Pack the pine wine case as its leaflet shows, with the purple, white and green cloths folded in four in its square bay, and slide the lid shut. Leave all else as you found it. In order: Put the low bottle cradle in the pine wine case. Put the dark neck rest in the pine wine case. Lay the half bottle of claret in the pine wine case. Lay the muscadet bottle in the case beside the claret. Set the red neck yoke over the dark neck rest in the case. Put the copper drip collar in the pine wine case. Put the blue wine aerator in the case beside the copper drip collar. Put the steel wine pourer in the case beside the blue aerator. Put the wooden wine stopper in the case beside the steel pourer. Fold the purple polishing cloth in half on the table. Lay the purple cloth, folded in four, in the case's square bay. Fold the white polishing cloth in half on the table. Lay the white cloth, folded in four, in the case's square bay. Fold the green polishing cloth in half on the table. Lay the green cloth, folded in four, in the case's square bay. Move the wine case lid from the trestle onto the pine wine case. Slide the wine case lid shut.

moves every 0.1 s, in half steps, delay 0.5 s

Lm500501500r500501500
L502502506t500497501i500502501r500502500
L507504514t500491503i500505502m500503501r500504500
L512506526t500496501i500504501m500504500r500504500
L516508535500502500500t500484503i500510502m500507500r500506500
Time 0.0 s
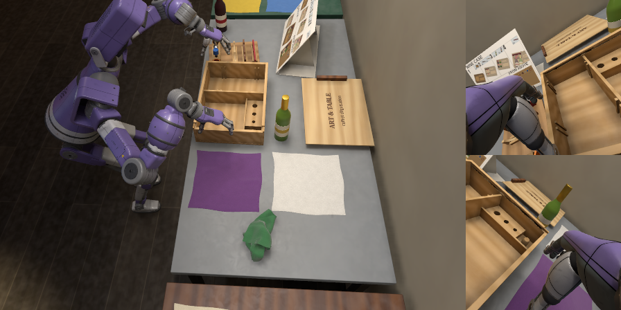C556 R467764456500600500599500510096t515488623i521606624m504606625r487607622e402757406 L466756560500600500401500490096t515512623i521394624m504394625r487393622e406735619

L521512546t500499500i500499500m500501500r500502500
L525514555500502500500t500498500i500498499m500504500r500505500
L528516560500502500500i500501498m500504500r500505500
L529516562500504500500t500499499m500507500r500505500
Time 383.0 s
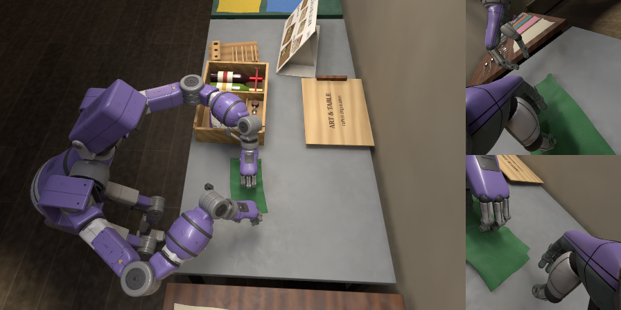C556 R494780370497600499596503527030t515524624i521569626m504569625r487569622e420749312 L496791414500600499503501600050t515485624i521420625m504420625r487420622e447744489

L501512502m500498500
L500510500
L500510500
hold
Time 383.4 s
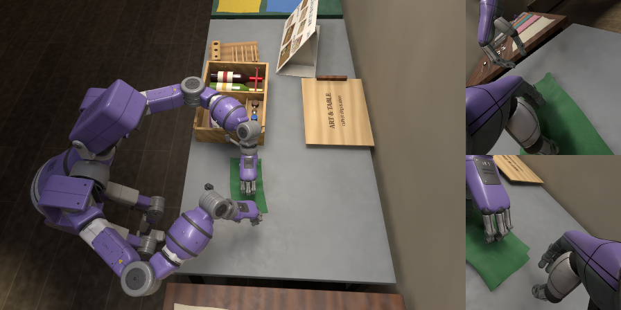C556 R494780369497600499596503527030t515524624i521569626m504569625r487569622e420749311 L496795413500600499503501600077t515499624i521407625m504408625r487407622e447746488

hold
hold
Lt500495501i500503501m500501500r500504500
Lt501487501i500508501m500504500r500506500
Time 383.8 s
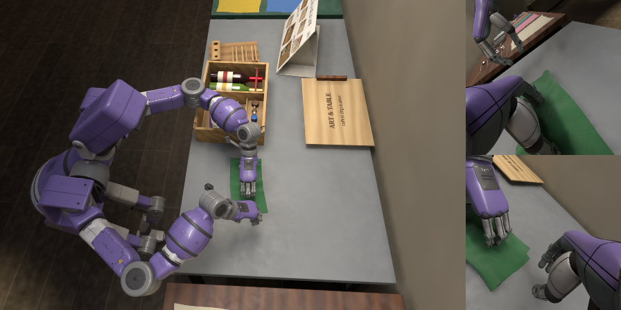C556 R494780369497600499596503527030t515524624i521569626m504569625r487569622e420749311 L496797413501600498503502600080t515501624i521406625m504406625r487406622e447747488

Lt501479501i499512501m500506500
Lt501475499i499513500m500507500
Lt501483499m500505500r500504500
Li500506499m500507500r500508500
Lt500499499i500503499m500505500r500506500
Lt500508500i501497500m500501500r500500499
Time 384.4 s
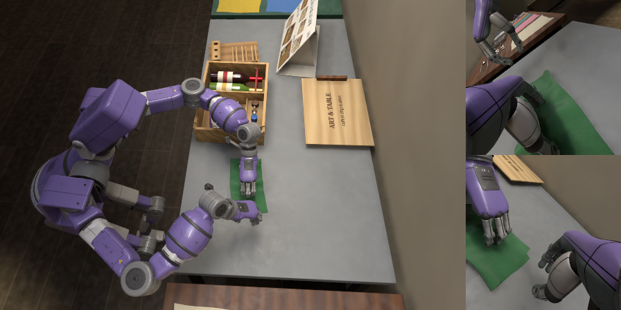C556 R494780370497600499596503527030t515524624i521569626m504569625r487569622e421750312 L496797413501600499503501600067t515493625i521413626m504409625r487411622e447747488

Lt500516500i501491500m500495500r500494500
Lt500518501i501489500m500494500r500493500
Lt500516500i500490500m500494500
Lt500512500m500496500
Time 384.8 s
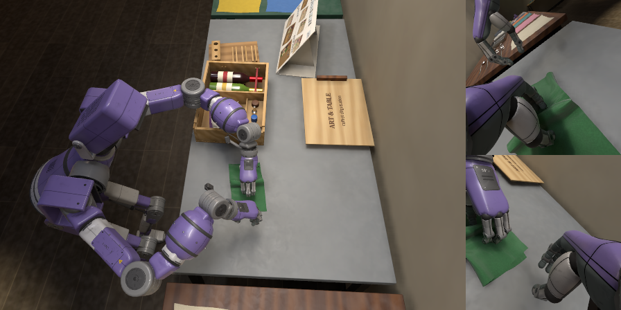C556 R494780369497600499596503527030t515524624i521569626m504569625r487569622e420750311 L496797413501600499503501600043t515477624i520422625m504417625r487418622e447747488

Li500498500
Lt500505500i500501500
Lt500499500i500499500r500502500
Lt501484500i500506500m500504500r500504500
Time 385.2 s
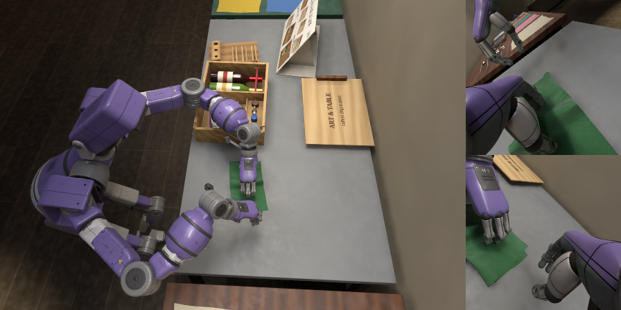C556 R494780369497600499596503527030t515524624i521569626m504569625r487569622e420750311 L496797412501600499503501600067t515493624i521412625m504412625r487411622e447747488

Lt502469499i499514500m500508500
Lt502460495i499521499m500512499
Lt503465492i499521497m500514498r500506500
Lt501480494i500517497m500515498r500511500
Lt500498500i500509499m500512500r500516500
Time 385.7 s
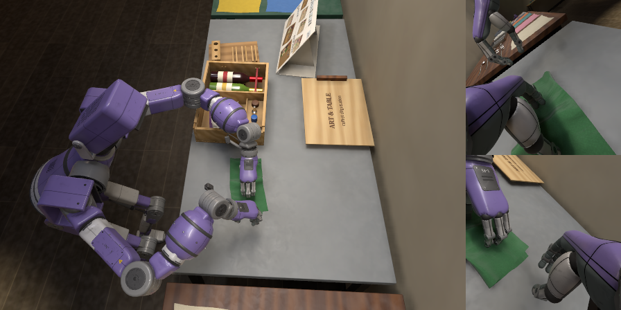C556 R494780369497600499596503527030t515524624i521569626m504569625r487569622e421749312 L496797413501600498503502600075t515500624i521410626m504410625r487412622e447747488

Lt499508504i501502501m500507501r500514500
Lt499510504i500497501m500501501r500508500
Lt499516503i501491501m500494501r500497500
Lt499521503i500484502m500488501r500488500
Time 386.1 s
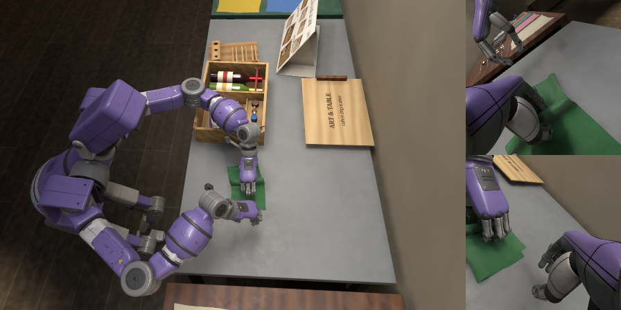C556 R494780369497600499596503527030t515524624i521569626m504569625r487569622e420750311 L496798412501600499503501600017t517460619i520431624m504424624r487417622e447747488

Lt499521502i500484501m500487501r500486500
Lt499519501i500486501m500488501
Lt500514500i500490500m500494500
Lt500511500i500493500
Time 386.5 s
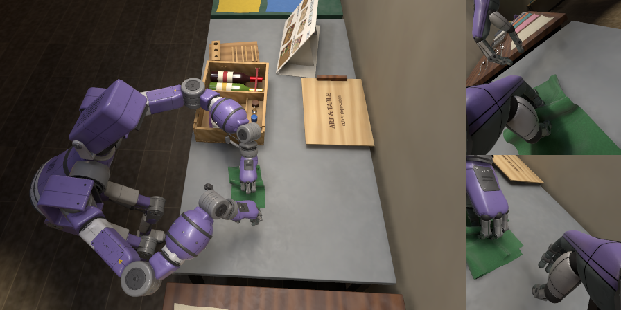C556 R494780369497600499596503527030t515524624i521569626m504569625r487569622e420749311 L496798413501600498503502600016t516465622i521436624m504432624r487432622e447747488

hold
Lt500498500i500499500r500503500
Lt501483499i500508500m500503500r500504500
Lt502469496i500516499m500507499
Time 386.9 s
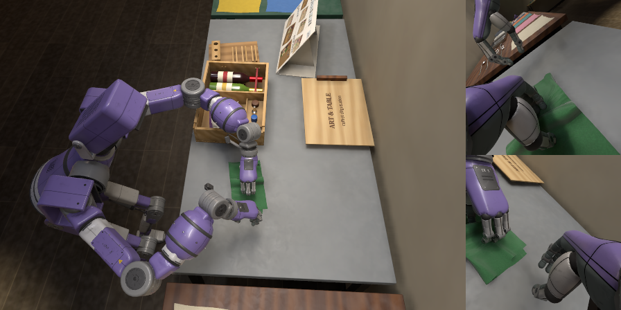C556 R494780369497600499596503527030t515524624i521569626m504569625r487569622e420749311 L496797413501600499503501600056t515489624i521417625m504417625r487418622e447747488

Lt503460491i500521497m500510498
Lt503468490i500520496m500512498r500504500
Lt501485495m500510499r500508500
Lt500500501i500505500r500509500
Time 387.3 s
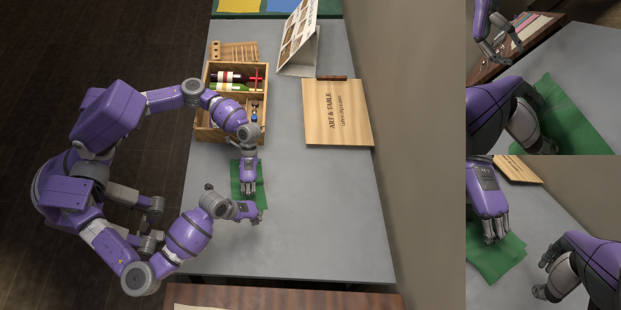C556 R494780369497600499596503527030t515524624i521569626m504569625r487569622e421750312 L496797413501600499503501600062t514493624i521414625m504417625r487419622e447747488

Lt499509504i500499501m500502501r500505500
Lt498519507i500493502m500496502r500499500
Lt498525506i500489502m500494502r500495500
Lt499520504i500488502m500493501
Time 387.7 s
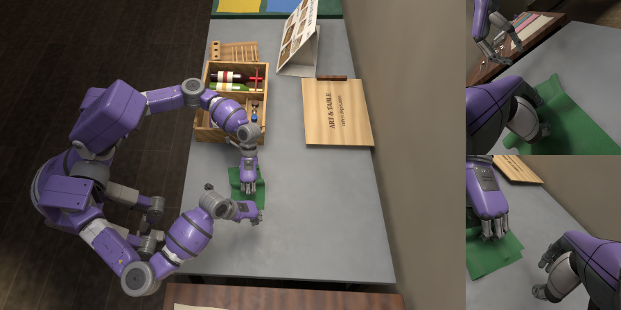C556 R494780369497600499596503527030t515524624i521569626m504569625r487569622e421750311 L496798413500600499503501600005t517452616i521437622m504429623r487423622e447747488

Lt499513502i500490502m500494502
Lt500508501i500493501
Lt500507501
Lt500501500i500501500m500502500r500503500
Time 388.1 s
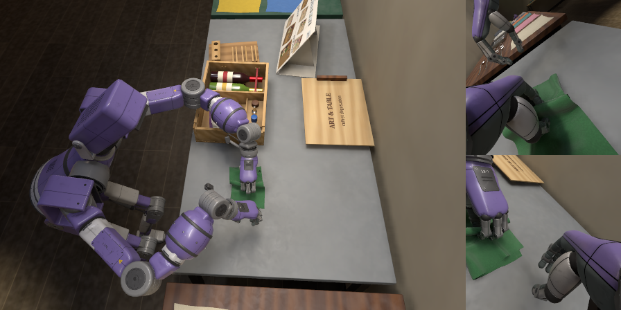C556 R494780369497600499596503527030t515524624i521569626m504569625r487569622e421749312 L496798413501600499503501600017t516465622i521435624m504431624r487429622e447747488

Lt501491499i500505499m500502499r500506500
Lt502479496i500512498m500506498
Lt503468490i500517496m500508497
Lt503470489i500517496m500509498
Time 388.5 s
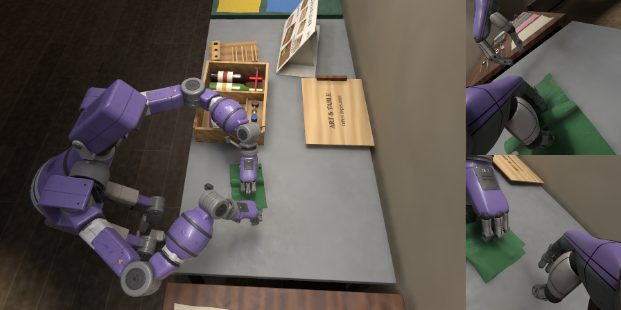C556 R494780369497600499596503527030t515524624i521569626m504569625r487569622e420749311 L496797413501600498503502600041t515480624i521424626m504425626r487425622e447747488

Lt502481493i500512497m500508499r500503500
Lt500494499i500506499r500505500
Lt500498501i499505499r500505500
Lt499502502i500504500m500503500r500505500
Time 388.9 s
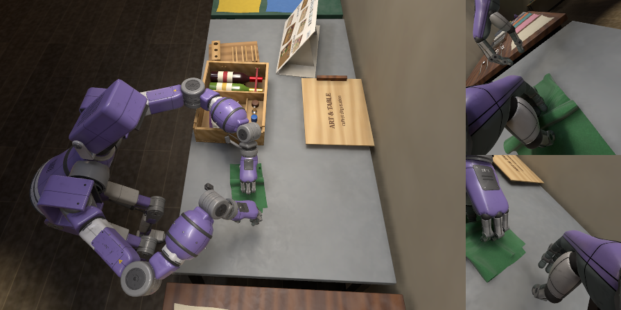C556 R494780369497600499596503527030t515524624i521569626m504569625r487569622e420750311 L496798413501600499503501600016t516463621i521434624m504430624r487431622e447747488

Lt499505503i500502500m500502501r500504500
Lt499506503i500501501m500500501
Lt499506503i500500501m500500501r500503500
Lt499505502i500499501
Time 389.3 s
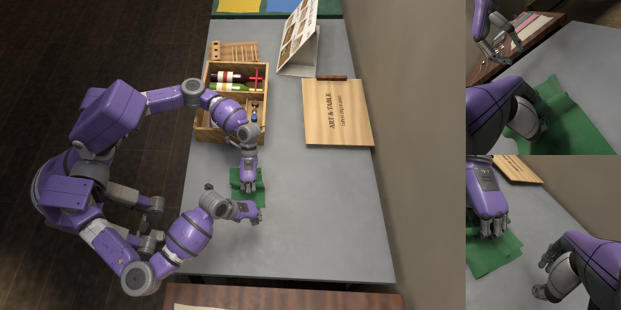C556 R494780369497600499596503527030t515524624i521569626m504569625r487569622e420749312 L496798413501600498503501600001t517453618i521438623m504435624r487434622e447747488

Lt500504502r500502500
Lt500503501r500502499
hold
hold
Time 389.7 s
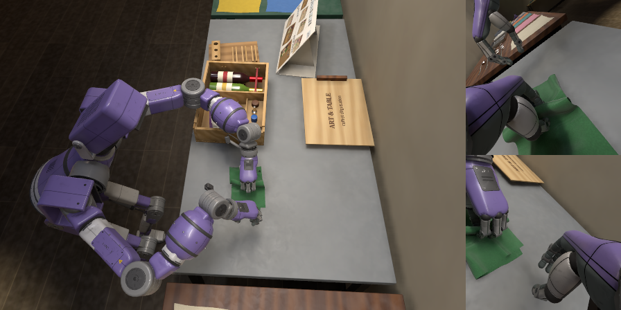C556 R494780369497600499596503527030t515524624i521569626m504569625r487569622e420749311 L496798413501600498503502600005t516458621i521440624m504437624r487439622e447747488

Lt500502501i500498501
hold
Lm500500501
L500502500t500503500r500498500
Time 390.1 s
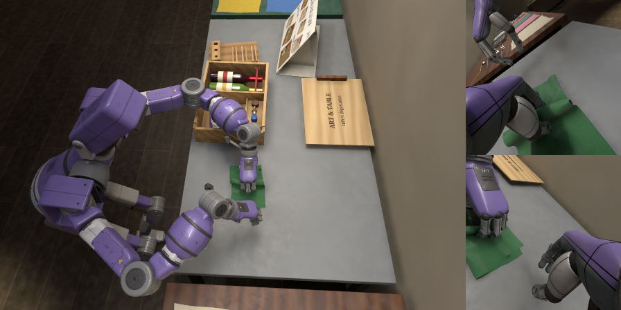C556 R494780369497600499596503527030t515524624i521569626m504569625r487569622e420750311 L496797413501600498503502600010t515463624i521440625m504437625r487442621e447747488

L500500500t500502500i500502500m500504500r500499500
L500498500t500494498i500503499m500501499r500501500
Lt501485496i500507498m500503499
L500496500t502479493i500509497m500503498
Lt502484494
Li499509497m500504499r500501500
Lt502485494m500504499
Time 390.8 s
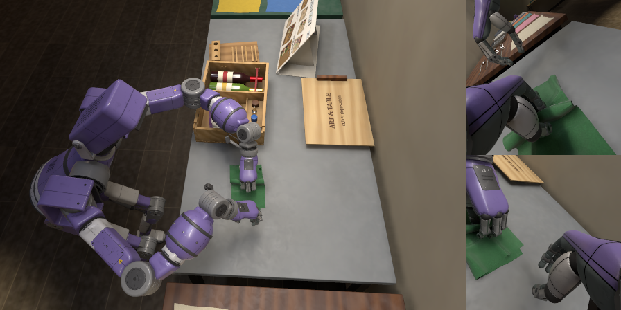C556 R494780369497600499596503527030t515524624i521569626m504569625r487569622e421750311 L496797413500600499503501600009t515464624i521441625m504440625r487441621e447747488

Lr500501500
Li500510496m500504498r500501500
Lm500505498r500501500
hold
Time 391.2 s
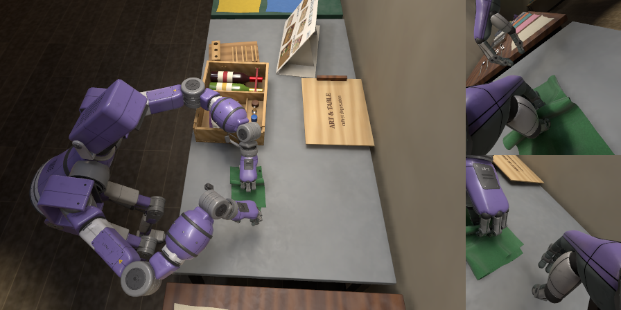C556 R494780369497600499596503527030t515524624i521569626m504569625r487569622e420749312 L496797413501600499503501600001t516457623i521442625m504441624r487444621e447746488

hold
L500494500
L500488500
L500480500
L500474500
L500466500
L500460500
L500464500
L500470500e500480500
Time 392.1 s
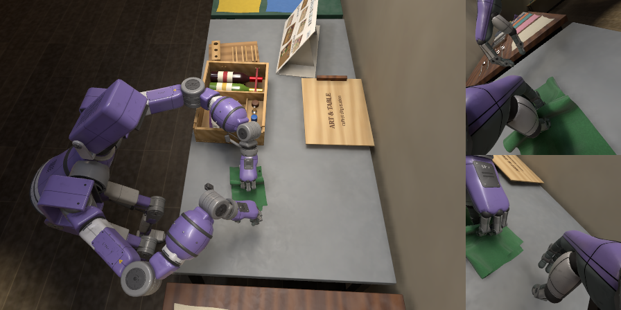C556 R494780369497600499596503527030t515524624i521569626m504569625r487569622e420750311 L496795413500600499503501600001t516457623i521441625m504441624r487444621e447745489

L500478500
L500484500
L500492500
hold
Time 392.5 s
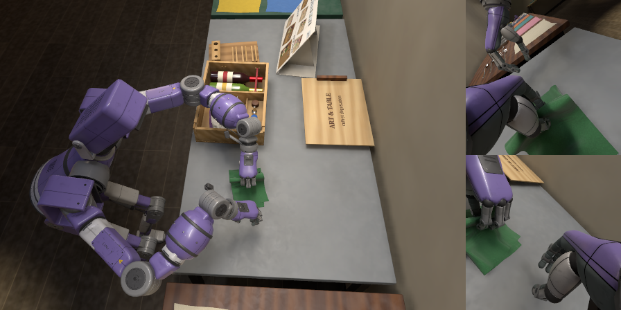C556 R494780369497600499596503527030t515524624i521569626m504569625r487569622e420749312 L496787413501600499503501600001t516457623i521441625m504441624r487444621e447742489

hold
L500492500
L498484501
L498476501
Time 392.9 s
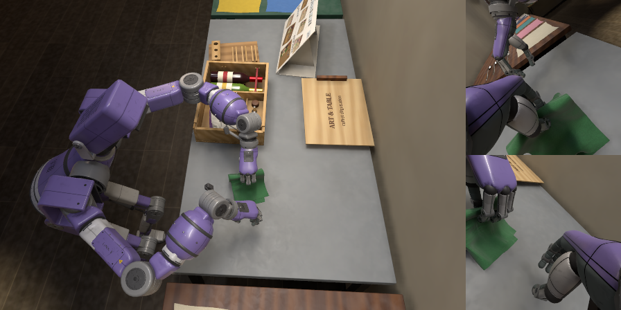C556 R494780369497600499596503527030t515524624i521569626m504569625r487569622e421750311 L496783413501600499503501600001t516457623i521441625m504441624r487444621e447740488

L498470501
L497462502t501485493
L497454502
L495450503e499474498
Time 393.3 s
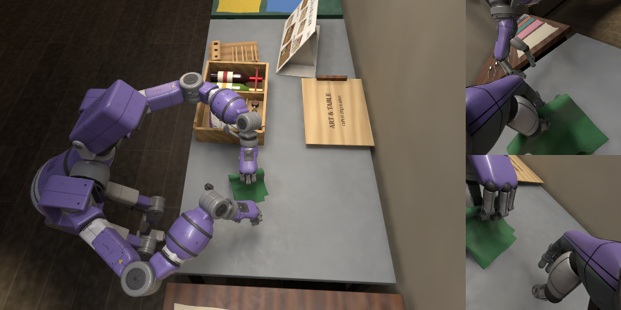C556 R494780369497600499596503527030t515524624i521569626m504569625r487569622e421750312 L496781413501600499503501600000t516457623i521441625m504441624r487444621e447739489

L497450502e498468497
L497452502
L497454502
L497460502
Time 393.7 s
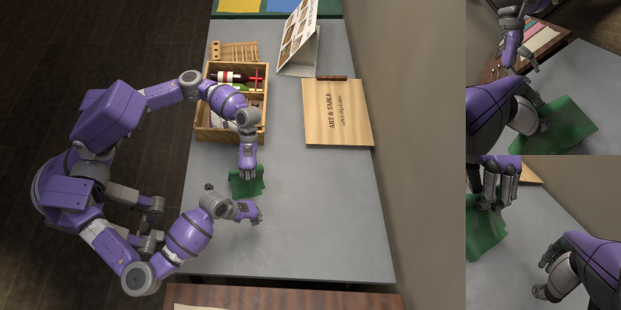C556 R494780369497600499596503527030t515524624i521569626m504569625r487569622e421750311 L495773413501600499503501600000t516457623i521441625m504441624r487444621e447736489

L498464501
L498474501
L498482501
L498490501
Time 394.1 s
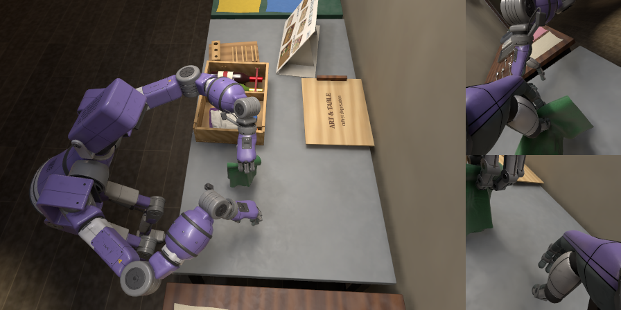C556 R494780369497600499596504527030t515524624i521569626m504569625r487569622e420749312 L494763414500600499503501600000t516456622i522441625m504442624r487444621e446730488

hold
hold
hold
hold
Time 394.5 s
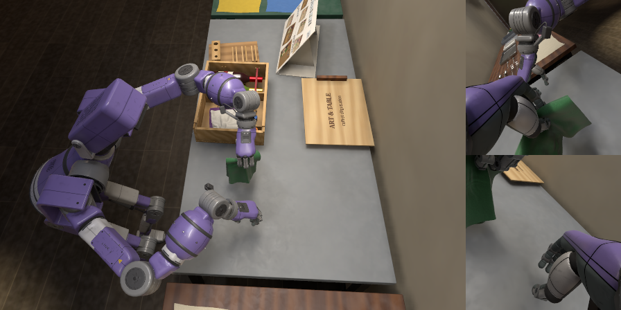C556 R494780369497600499596503527030t515524624i521569626m504569625r487569622e420749312 L494757414501600499503501600000t516456622i522441625m504442624r487444621e446727487

hold
hold
hold
hold
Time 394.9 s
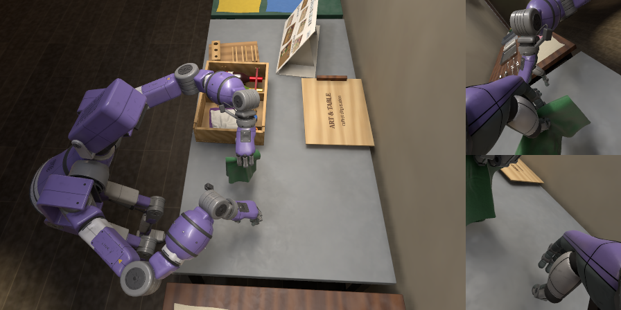C556 R494780369497600499596503527030t515524624i521569626m504569625r487569622e420749312 L493756414501600499503501600000t516456622i522441625m504442624r487444621e446727487

hold
hold
hold
L497500507
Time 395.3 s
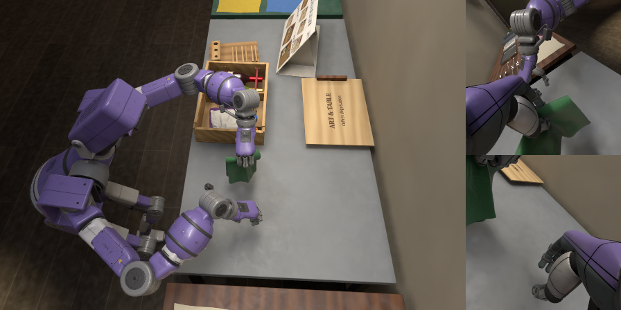C556 R494780369497600499596503527030t515524624i521569626m504569625r487569622e420749312 L493756414501600499503501600000t516456622i522441625m504442624r487444621e446727487

L490502514
L486502522
L483504528
L477504534498502501500
Re502500499 L473504542e478502546
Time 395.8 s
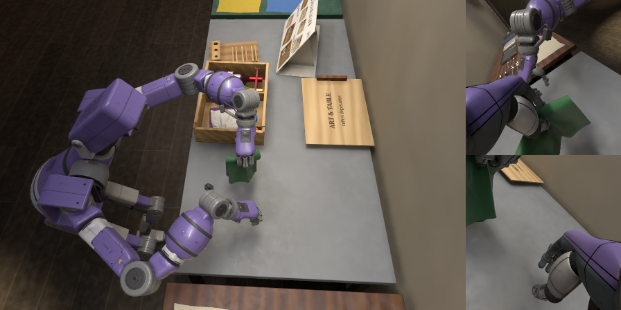C556 R494780369497600499596503527030t515524624i521569626m504569625r487569622e420749312 L493756415501600499503501600000t516456622i522441625m504442624r487444621e446727488

L471504546
L469504547500502500500
L471504543498504501500
L471506543
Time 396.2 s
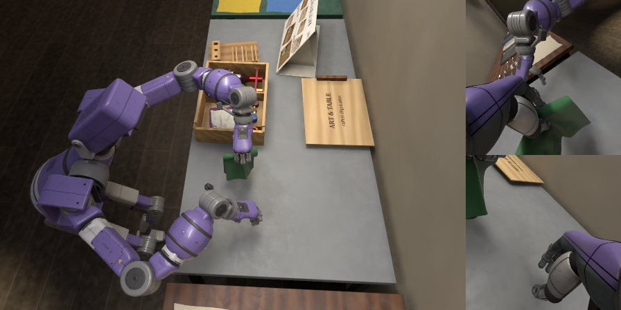C556 R494780369497600499596503527030t515524624i521569626m504569625r487569622e420749312 L490757420501600498503502600000t516456622i522441625m504442624r487444621e443729495

L471506543
L472504545500502500500
L472504545
L473506547498502501500e466506539
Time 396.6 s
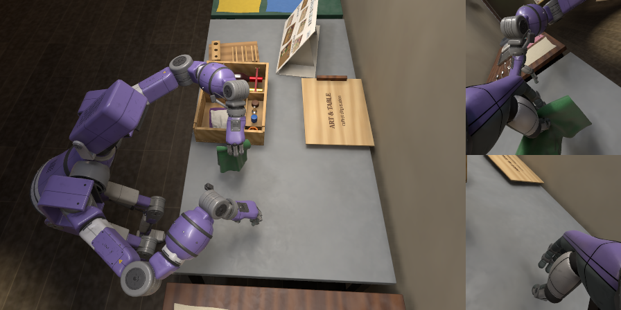C556 R494780370497600499596503527030t515524624i521569626m504569625r487569622e420749311 L484758429501600498504502600000t516456622i522441625m504442624r487444621e437730506

L477508549e465506538
L480510549497502502500e464508536
L486512550497502502500
L489510553496500501500
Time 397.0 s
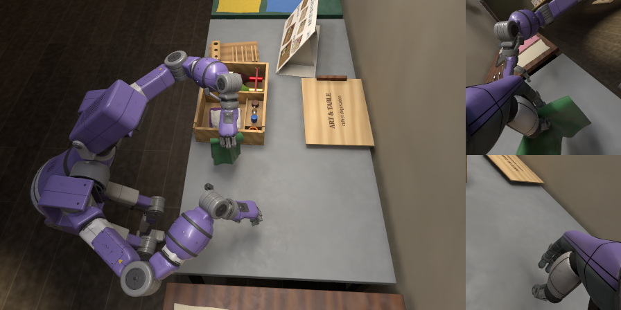C556 R494780369497600499596503527030t515524624i521569626m504569625r487569622e420749311 L477759439501600497506503600000t516456622i522441625m504442624r487444621e430732514

L493510550496500501500
L496512551494500502500
L499514553494500502500
L499514553496500501500
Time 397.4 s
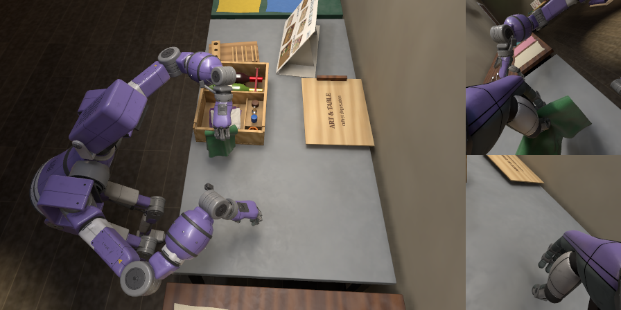C556 R494780369497600499596503527030t515524624i521569626m504569625r487569622e420749311 L472761451500600494507506600000t516456622i522441625m504442624r487444621e423734522

L498514552496500501500
L498516552496500501500
L502518549496500501500
L502520549496500501500
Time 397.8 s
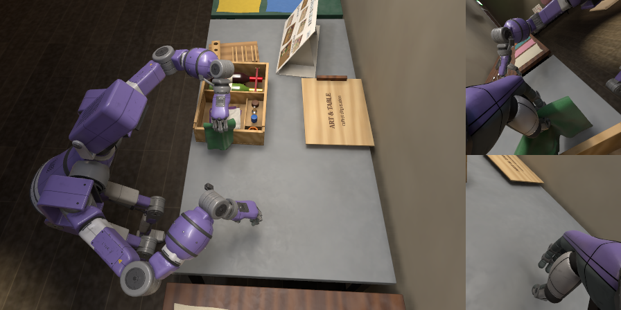C556 R494780369497600499596503527030t515524624i521569626m504569625r487569622e420749311 L471763461499600490507510599000t516456622i522441625m504442624r487444621e416737527

L503522548
L505524547497500499500
L504522543e492498506
L503516534498500501500
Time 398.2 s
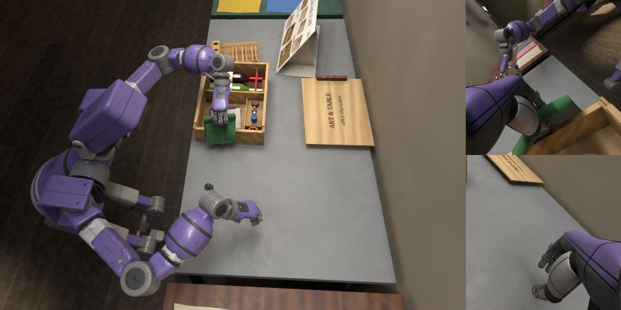C556 R494780369497600499596503527030t515524624i521569626m504569625r487569622e420749311 L471767474499599486507514599000t516456622i522441625m504442624r487444621e411740530

L503512522
L501510516
L501504509500500500500
hold
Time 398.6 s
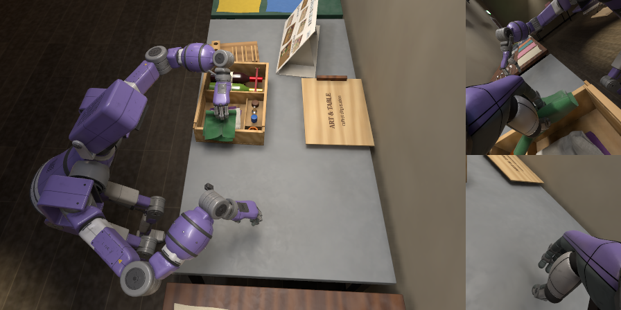C556 R494780369497600499596503527030t515524624i521569626m504569625r487569622e420749311 L472772483499599484507516598000t516456622i522441625m504442624r487444621e408741532

L500500500
hold
hold
L501502504
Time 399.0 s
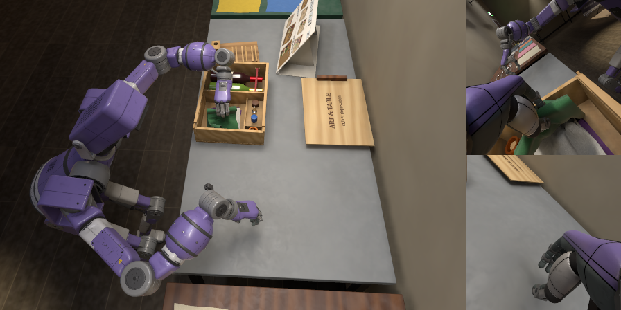C556 R494780369497600499596503527030t515524624i521569626m504569625r487569622e420749311 L472774488499599483507517598000t516456622i522441625m504442624r487444621e407741532

L501506509
L502510513
L502512518
L502514525502500499500
L503516527
